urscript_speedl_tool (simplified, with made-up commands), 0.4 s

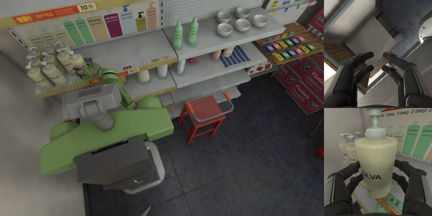R -490 698 660, -85 23 48, 49 0 87, 65, tips 18 -42 146, 18 39 146, -18 40 146, -18 -42 146. L -417 1411 68, 20 19 -96, 65 71 27, 20, tips 18 18 146, 18 -18 147, -18 -18 147, -18 18 147. Base. Camera 1863, 0 88 47, 100 0 0

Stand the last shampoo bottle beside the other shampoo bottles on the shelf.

right: speedl(in_tool([-0.060, -0.102, 0.030, -0.10, 0.09, 0.03]), a=5)
right: rq_move(154)
right: set_thumb([0.000, 0.000, 0.000])
right: set_index([0.000, 0.000, 0.000])
right: set_middle([0.000, 0.000, 0.000])
right: set_ring([0.000, 0.000, 0.000])
left: speedl(in_tool([0.001, 0.000, 0.000, 0.00, 0.00, 0.00]), a=5)
left: rq_move(216)
left: set_thumb([0.000, 0.000, 0.000])
left: set_index([0.000, 0.000, 0.000])
left: set_middle([0.000, 0.000, 0.000])
left: set_ring([0.000, 0.000, 0.000])
set_base([0.000, 0.000, 0.000])
